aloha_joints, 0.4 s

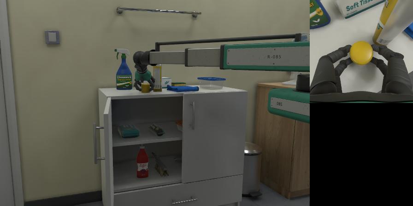R joints 62 158 211 -39 -65 152, 372 -906 883, -30 -63 -71, -90 43 0, 43, tips 18 -29 146, 18 30 146, -18 30 146, -18 -30 146. Torso joints 728. Camera 812 631 1048, -31 -94 -16, -95 31 0
[1.084, 0.158, 0.211, -0.673, -1.140, 2.659, 0.34, 0.018, -0.029, 0.146, 0.018, 0.030, 0.146, -0.018, 0.030, 0.146, -0.018, -0.030, 0.146, 0.728]

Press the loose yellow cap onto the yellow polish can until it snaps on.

[1.084, 0.158, 0.211, -0.675, -1.139, 2.660, 0.23, 0.018, -0.020, 0.143, 0.018, 0.015, 0.142, -0.018, 0.015, 0.142, -0.018, -0.014, 0.142, 0.757]
